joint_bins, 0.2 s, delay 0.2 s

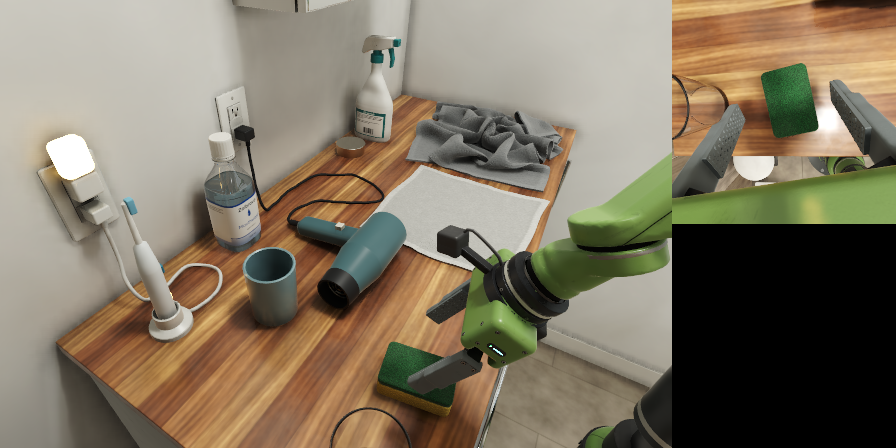R joints -43 20 119 -53 25 -113, 364 250 90, 49 9 -87, 18 -98 0, 92. Camera 311 550 493, 42 -67 -61, -85 -53 0

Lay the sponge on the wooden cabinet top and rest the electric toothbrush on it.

129 140 132 94 117 169 226
